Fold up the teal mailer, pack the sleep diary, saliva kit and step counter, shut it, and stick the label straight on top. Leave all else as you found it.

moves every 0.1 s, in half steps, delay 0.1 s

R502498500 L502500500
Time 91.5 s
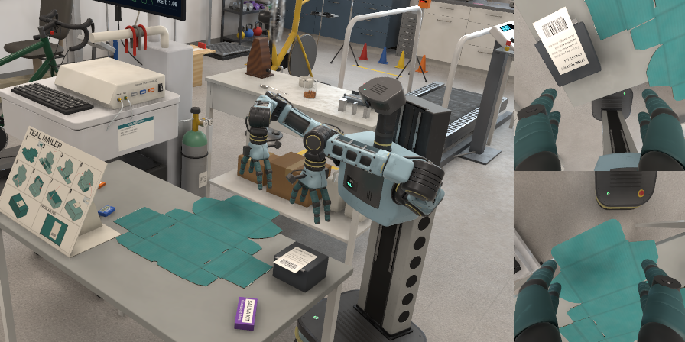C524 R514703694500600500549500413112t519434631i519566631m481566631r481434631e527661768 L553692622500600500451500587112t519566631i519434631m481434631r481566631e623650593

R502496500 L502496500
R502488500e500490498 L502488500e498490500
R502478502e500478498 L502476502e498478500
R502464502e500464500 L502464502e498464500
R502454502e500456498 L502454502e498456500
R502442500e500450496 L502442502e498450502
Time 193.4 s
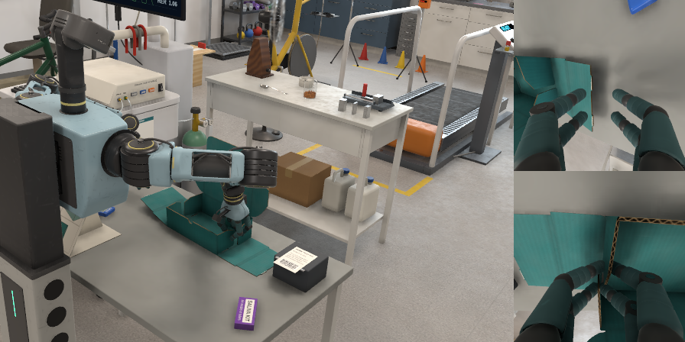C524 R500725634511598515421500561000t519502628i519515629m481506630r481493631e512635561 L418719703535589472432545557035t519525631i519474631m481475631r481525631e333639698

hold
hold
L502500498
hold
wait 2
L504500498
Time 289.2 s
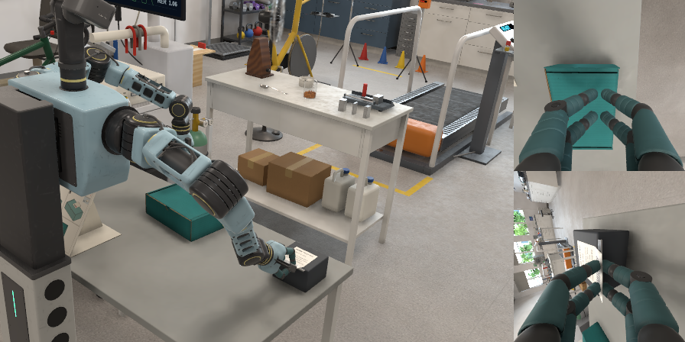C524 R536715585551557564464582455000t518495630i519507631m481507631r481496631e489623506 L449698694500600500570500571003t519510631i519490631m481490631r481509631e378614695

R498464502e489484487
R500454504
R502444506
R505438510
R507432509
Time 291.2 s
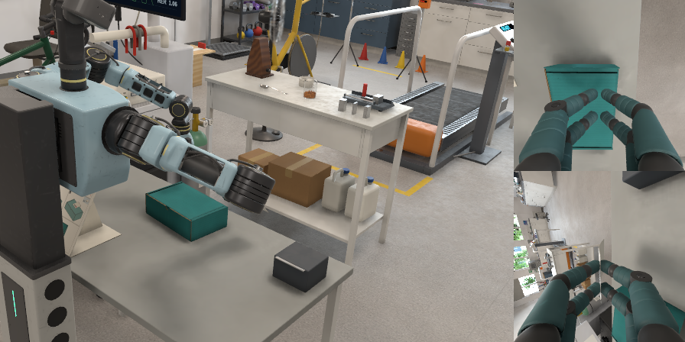C524 R497688638553562557457578454000t518495630i519506630m481507631r481496631e507641543 L449698694500600500570500571003t519510631i519490631m481490631r481509631e378614695

R388492582498502502500
R389490585
R391488587500502502500e458540650
R391488587e448528649
R391490587
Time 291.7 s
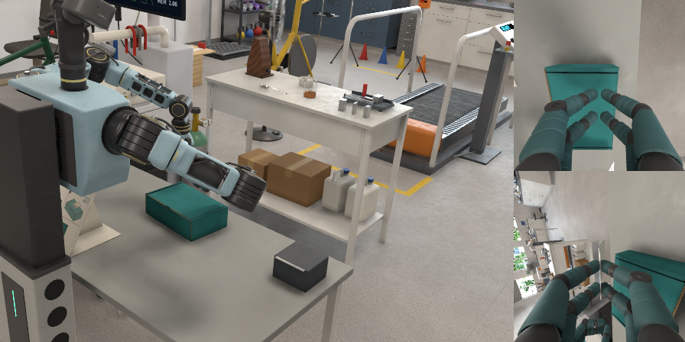C524 R476687655554564555456577454000t518495630i519506630m481507631r481496631e500653575 L449698694500600500570500571003t519510631i519490631m481490631r481509631e378613695

R394496583498500500500
R421510561
R451524536
R477526514
R492520503
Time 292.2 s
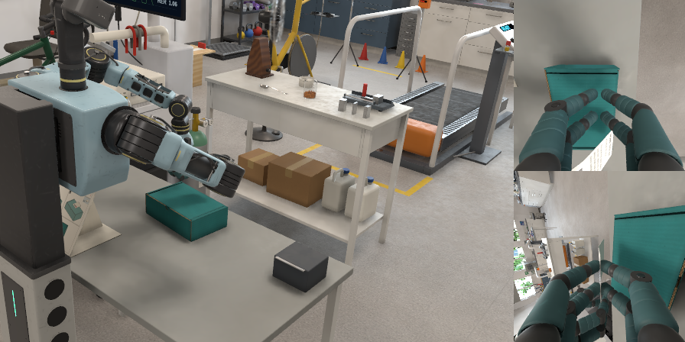C524 R458689669554564554456577454000t518495630i519506630m481507631r481496631e488657592 L449698694500600500570500571003t519510631i519490631m481490631r481509631e378614695

hold
hold
R498500500500500502500
hold
hold
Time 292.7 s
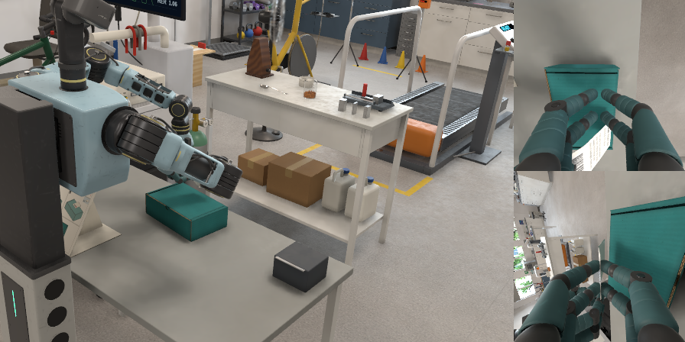C524 R457691669554564554455576454000t518495630i519506630m481507631r481496631e488657592 L449698694500600500570500571003t519510631i519490631m481490631r481509631e378614695

hold
hold
R502498496
R502500496
hold
hold
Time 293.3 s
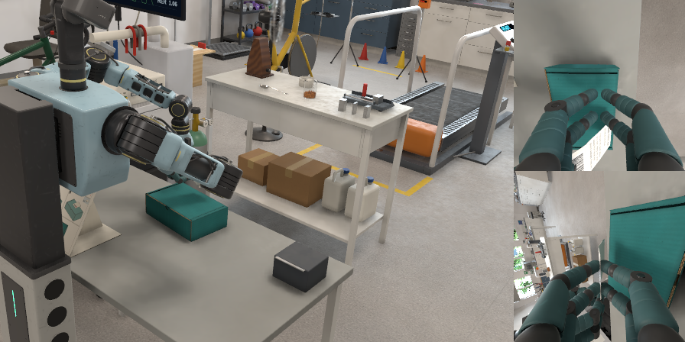C524 R458691669553565555455576454000t518495630i519506630m481507631r481496631e488657592 L449698694500600500570500571003t519510631i519490631m481490631r481509631e378614695

hold
R494516495
R489534493t500509495r500520488
R491540493
R494534495 L501500494
R493526491 L522508474
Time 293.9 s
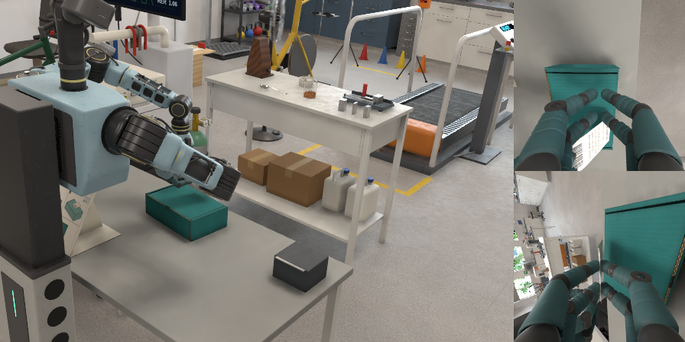C524 R457696668554564555455576454000t518495630i519506630m481507631r481496631e487659591 L449698694500600500570500571003t519510631i519490631m481490631r481509631e378614695

R489524487 L546518452
R485526483 L565526436
R482532479 L571532432
R480540478 L565542434e572536454
R480546478 L555554441e568538450
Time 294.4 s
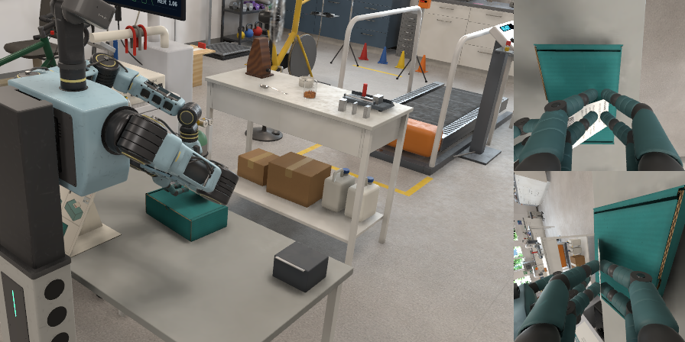C524 R454702666553564555455576454000t518495630i519506630m481507631r481496631e485662590 L460703684500600500570500571004t519510631i519490631m481490631r481509631e391619688

R482548481 L535554461e547538462
R487544487 L516546481
R491532493 L503536494
L498528498
L498518500500500500500
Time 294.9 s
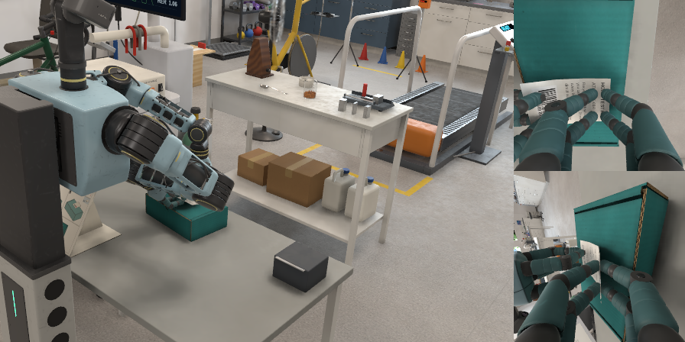C524 R451711663554564555455577454000t518495630i519506630m481507631r481496631e482665588 L466714678500600500570500571004t519510631i519490631m481490631r481509631e397626683

L498514498
hold
Lr500502501
hold
Lr500503501
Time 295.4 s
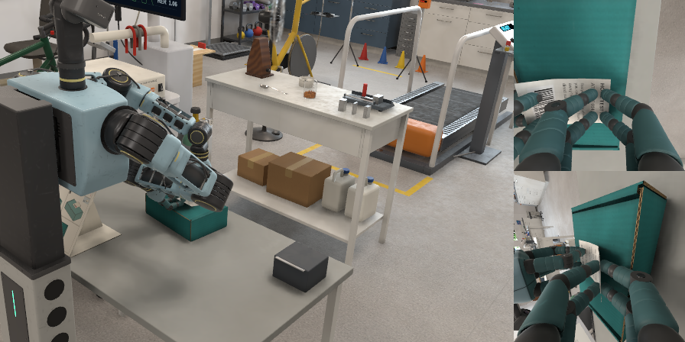C524 R451711663553564555455576454000t518495630i519506630m481507630r481496631e483665588 L466714678500600500570500571003t519509631i519490631m481490631r481508630e397626683

Lt500501501
Rt500507497i500488494m500486493r500516492
Rt500502499i500496498m500495498r500505497 Lr500504501
Rt500499500i500501500m500501500r500499500
Rt500497500i500503500m500503500r500497500 Lr500504502
Rt500495500i500505500m500506500r500495500
Rt500485500i500514500m500515500r500483499 Lt500502501
Rt500487501m500517500r500485500 Lr500504502
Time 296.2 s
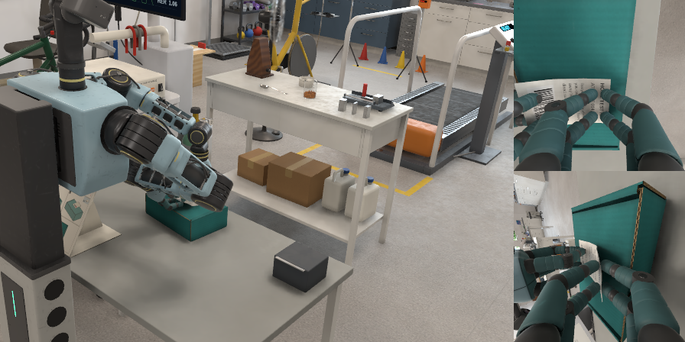C524 R451711663553564555455576454003t518491630i519510630m481510631r481492631e482665588 L466714678500600500570500571003t519509631i519490631m481490631r481509631e397626683

Ri500509501m500516500r500489500
Rm500511499r500496500
R496498496m500508499 L496512498t500502502r500505502
Lt500503502
R496498496
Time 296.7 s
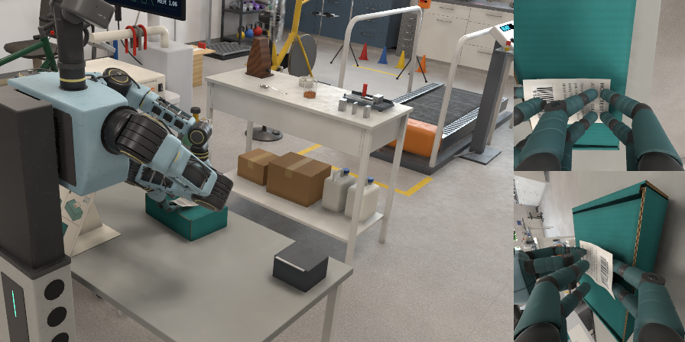C524 R451711663554564555455577454026t518479631i519521631m481524630r481479631e482665588 L466714678500600500570500571003t519509631i519490631m481490631r481509631e397626683

R496496496m500505501 Lm500501500
Rm500504501 Lr500506502
Rm500503501
Rm500500501 Lt500504502
Rm500499501
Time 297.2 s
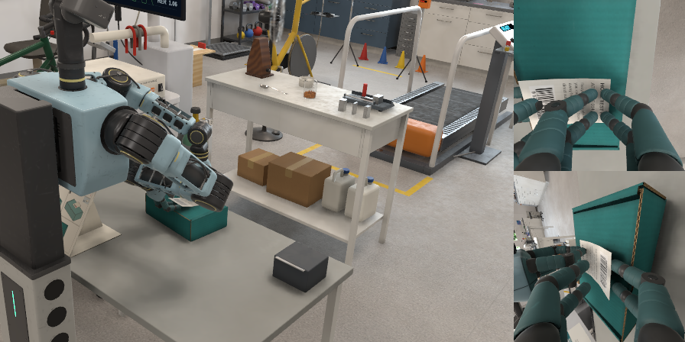C524 R451711662554564555455577454026t518479631i519521631m481527631r481479631e483665588 L466714678500600501570499571003t519509631i519490631m481491631r481510631e397626683

Rm500498501 Lm500499500
Rm500497501 Lr500505503
Rm500497500
Rm500496500 Lr500506503
R502500502
Lr500506502
hold
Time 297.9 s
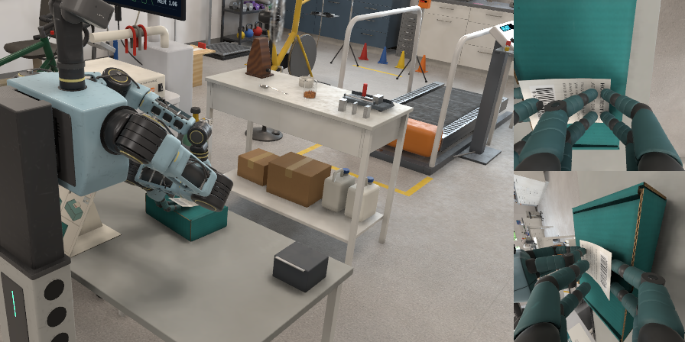C524 R451711663553564555455576454026t518479631i519521631m481522631r481479631e483665588 L466714678501600500570499571003t519509631i519490631m481490631r481509631e397626683

R500500500 Lt500504501
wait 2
R491498493
R483494483 Lt500504502
R476488476493500509500 Lr500506503
R477480470483500517500
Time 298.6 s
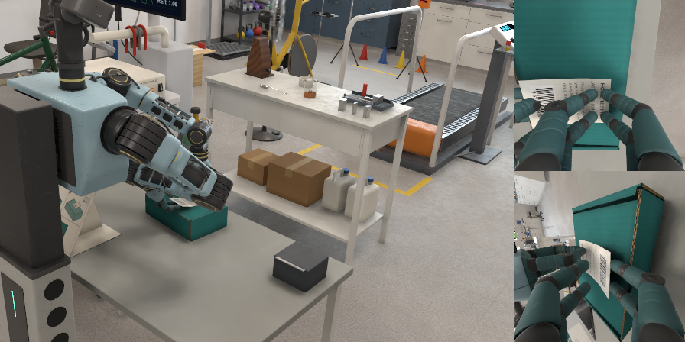C524 R449710661553565555455576454026t518479631i519521631m481521631r481479631e482665588 L466714678501600500570499571003t519510631i519490631m481490631r481510631e397626683

R502468452474500526500
R530458431468500531500 Lt499504502
R559450419466500531500
R575450417468500531500 L498510500r500507502
R586452423470500529500 L498498500
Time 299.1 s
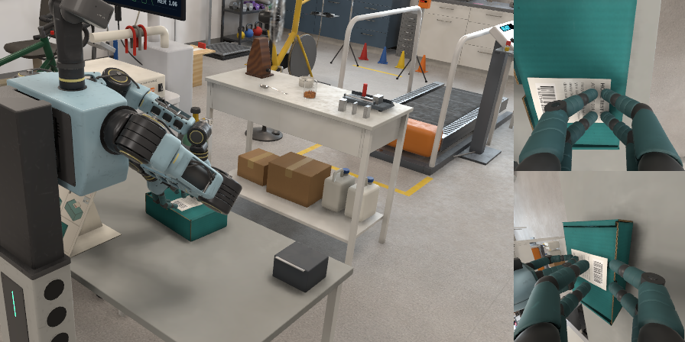C524 R453703648538583540442555440026t518479631i519521631m481521631r481479631e493661577 L466714678501600500570499571003t519510631i519490631m481490631r481509631e397626683

R592454428472500526500 L494486497t500505502
R595456432472500526500 L480480482
R591456434474500524500 L463482465t500501500r500500501
R577462441478502522500 L458496459t500497499r500496499e483476515
R558468453481502516500 L463510467t500496498r500494498e489488509
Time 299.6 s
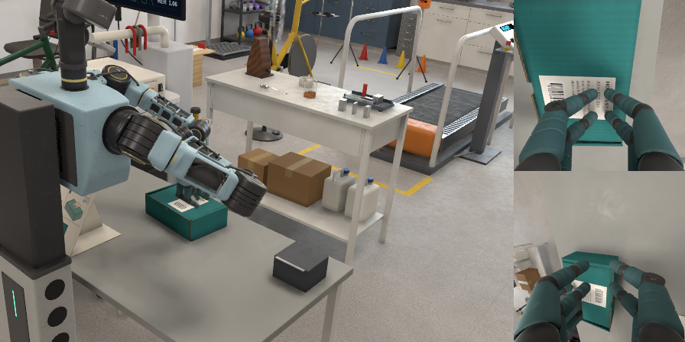C524 R473694633520596522434529431026t518479631i519521631m481521631r481479631e505649557 L463712674500600500570500571008t518514633i519490631m481490631r481515633e394623686

R536482473489502509500 L478522482
R517492489 L489524493
L496520498
L496510498
L496496498
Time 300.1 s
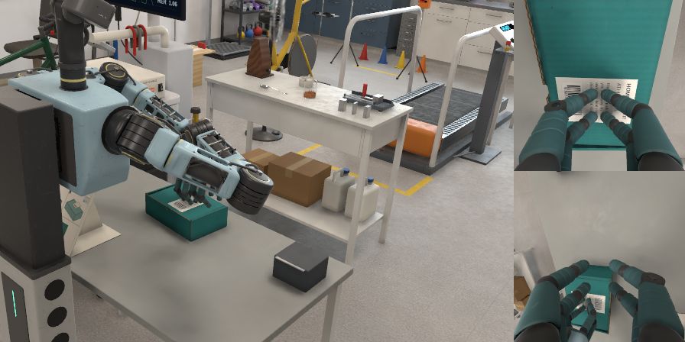C524 R479691628515598515432521430026t518479631i519521631m481521631r481479631e506645553 L460714671500600500570500571003t518509631i519490631m481490631r481509631e394623686

L492484495
L478480482
L465482467
L459498461
L465512467
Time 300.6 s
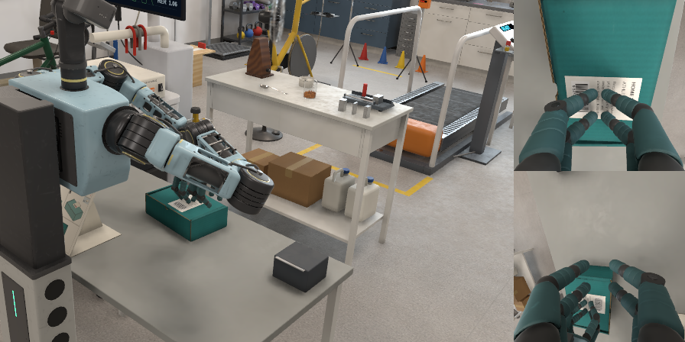C524 R479691628515598515432521430026t518479631i519521631m481521631r481479631e506645553 L455712667500600500570500571004t518510631i519490631m481490631r481510631e391620688

L478522480
L489524491
L496518496
L496508498
L496492498e500492500
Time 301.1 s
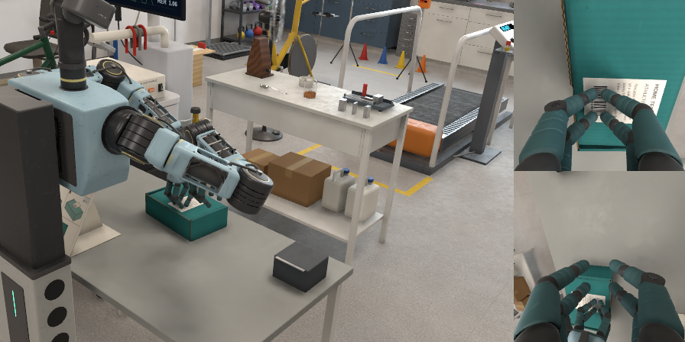C524 R479691628515598515432521430026t518479631i519521631m481521631r481479631e506645553 L453715664500600500570500571003t518510631i519490631m481490631r481509631e391621688

L496478498e498482502
L498474500
hold
hold
hold
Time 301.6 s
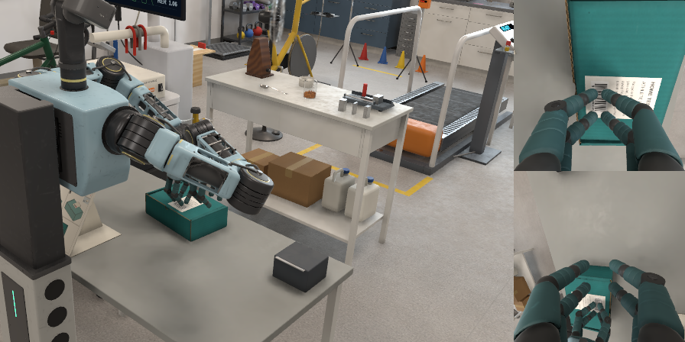C524 R479691628515598515432521430026t518479631i519521631m481521631r481479631e506645553 L453712664500600500570500571004t518510631i519490631m481490631r481510631e391619688

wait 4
R496500498
hold
hold
hold
Rt500488500i500511500m500511500r500488500 L487458507t500512500i500488500m500488500r500512500
Rt500478500i500522500m500522500r500478500 L469422519t500524500i500476500m500476500r500524500
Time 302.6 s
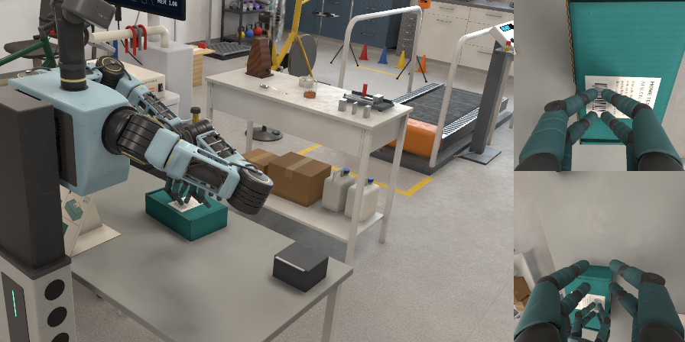C524 R479691628515598515432521430029t518477631i519522631m481522632r481478631e506645553 L453710665500600500570500571007t518512631i519489631m481489631r481511631e390618689

L441410537t500530500i500468500m500469500r500532500
L414428555t500523500e409446540
L397444567
R496498500 L390452571
L390454571
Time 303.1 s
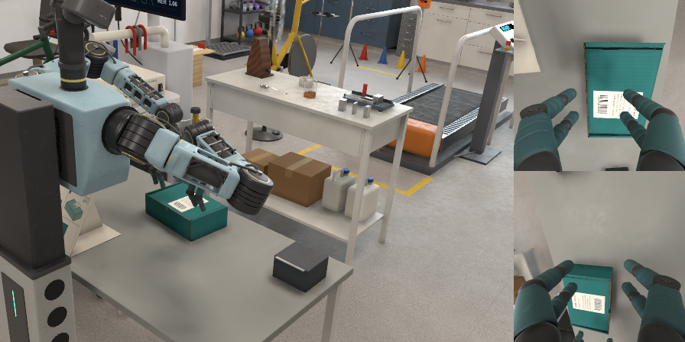C524 R479691628515598515432521430069t518457631i519542631m481542632r481458631e506645553 L438696674501600500570499571067t518542631i519459631m481459631r481541631e369607697

L391456569e375478514
L407462560m500499500
L427470544
L456482526
hold
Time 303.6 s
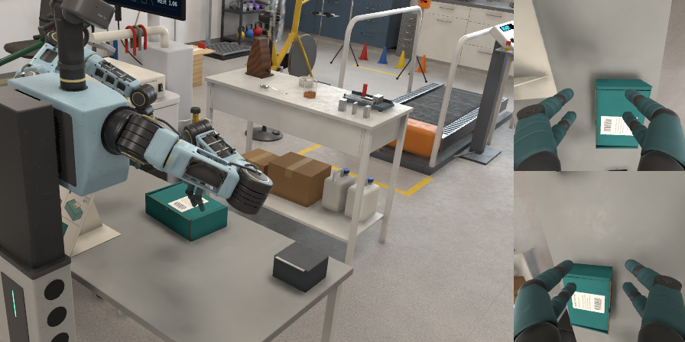C524 R478691628515598515432521430069t518457631i519543631m481543631r481458631e506646553 L418687687501600500570500571069t518543631i519457631m481458631r481543631e347604699

hold
hold
hold
hold
hold
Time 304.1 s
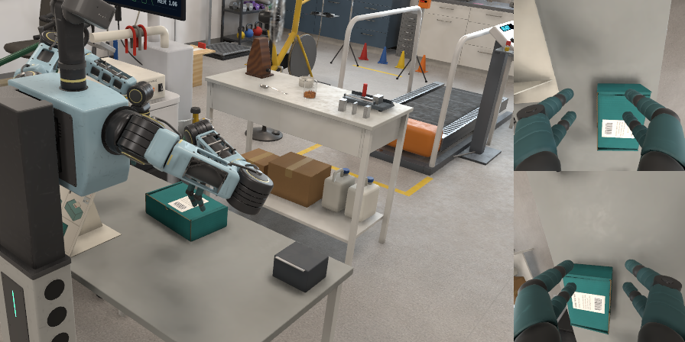C524 R479691628515598515432521430069t518457631i519543631m481543631r481458631e506646553 L417687688500600500570500571069t518543631i519457631m481458631r481543631e347604698

hold
hold
hold
hold
hold
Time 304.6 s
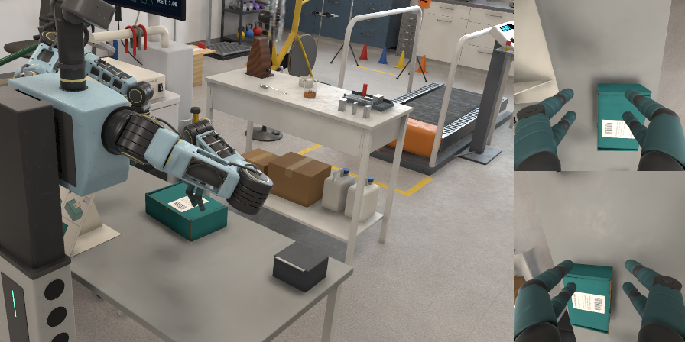C524 R479691628515598515432521430069t518457631i519543631m481543631r481458631e506646553 L417687688500600500570500571069t518543631i519457631m481458631r481543631e347604698

hold
hold
hold
hold
hold
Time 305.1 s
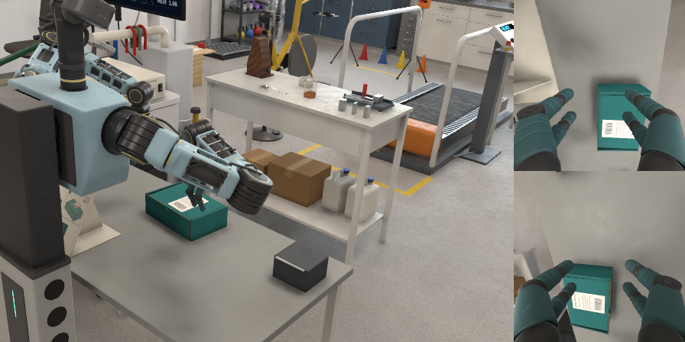C524 R479691628515598515432521430069t518457631i519543631m481543631r481458631e506646553 L417687688500600500570500571069t518543631i519457631m481458631r481543631e347604698

done
